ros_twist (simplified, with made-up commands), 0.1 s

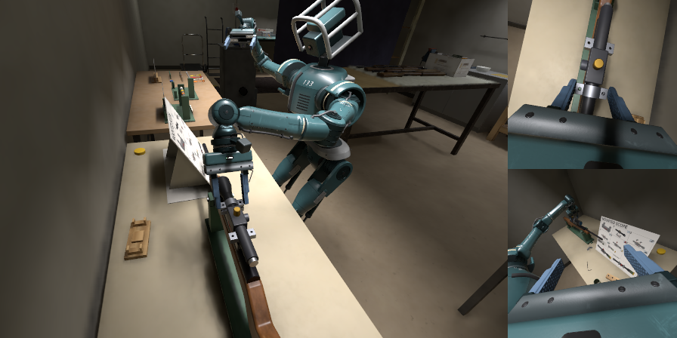R 343 -219 472, 46 81 -36, 85 -52 -8, 110. L 574 533 232, 1 47 -88, 100 -1 1, 57. Base. Camera 699 972 629, -31 -77 -55, -94 33 7

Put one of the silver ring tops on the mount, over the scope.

right_twist: {linear: {x: 0.000, y: 0.000, z: 0.000}, angular: {x: 0.00, y: 0.00, z: 0.00}}
right_gripper: {position: 0.110}
left_twist: {linear: {x: 0.001, y: 0.002, z: -0.019}, angular: {x: 0.00, y: 0.00, z: 0.00}}
left_gripper: {position: 0.047}
cmd_vel: {linear: {x: 0.000, y: 0.000}, angular: {z: 0.00}}
